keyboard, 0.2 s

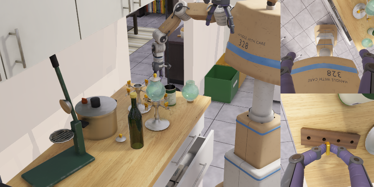R 50 998 2051, -6 100 -8, -55 -10 -83, 0, tips 0 -7 144, 0 9 146. L 309 476 1498, 0 100 0, -53 0 85, 126, tips 0 75 146, 0 -74 147. Base. Camera 1082, -3 46 89, 100 6 0

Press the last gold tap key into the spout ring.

R> d3 r36 s26 q11 thumb 0 -1 1 L> d1
